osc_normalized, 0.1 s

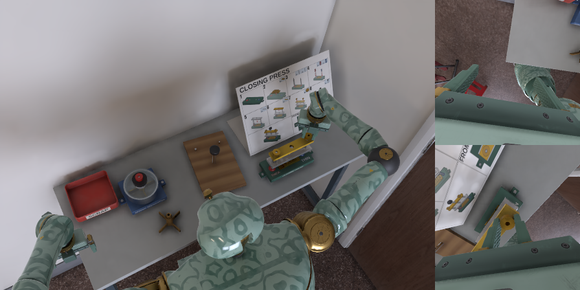R 463 -503 153, 0 0 -100, -61 -80 0, 27. L 335 399 231, 0 0 -100, 0 -100 0, 110. Base. Camera -220 235 1559, 47 -25 -85, -42 -91 3

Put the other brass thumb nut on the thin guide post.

[0.001, 0.000, -0.018, 0.000, 0.000, 0.000, 1.00, 0.000, 0.000, 0.000, 0.000, 0.000, 0.000, -1.00, 0.000, 0.000, 0.000]
